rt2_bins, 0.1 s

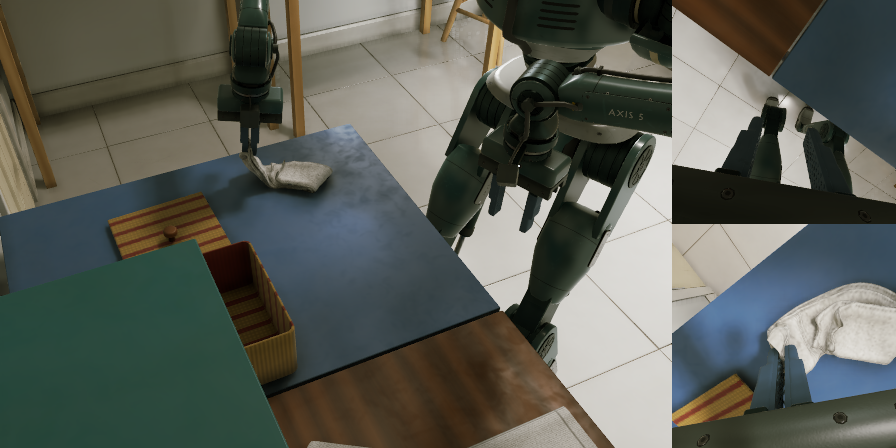R 433 -329 75, 5 -10 -99, -76 64 -11, 4. L 341 170 170, 0 -3 -100, 7 -100 3, 41. Base. Camera 1057 572 865, -50 -54 -67, -73 69 -1

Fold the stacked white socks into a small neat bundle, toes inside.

0 127 128 128 127 128 127 255 128 128 128 128 128 128 159 128 128 128
